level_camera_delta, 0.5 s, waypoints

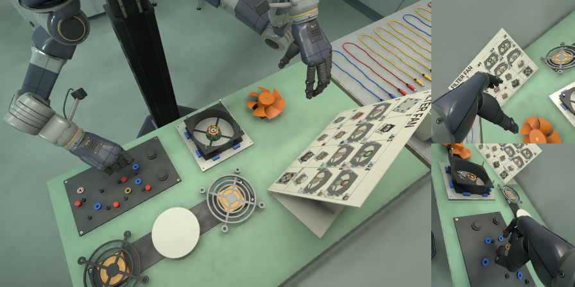R -278 602 262, 2 100 3, 94 -1 -33, 11, tips 18 29 106, 18 65 108, 6 44 74, -10 41 66, -22 39 60. L 209 439 424, 0 100 0, -51 0 86, 96, tips 15 12 123, 21 -106 124, 4 -106 125, -13 -107 122, -28 -104 102. Base. Camera 680, 0 88 47, 100 0 0

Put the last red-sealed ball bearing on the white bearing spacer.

R370526436497481502499t500500500i500500500m500500500r500500499l500500500 L500500500 B500500500
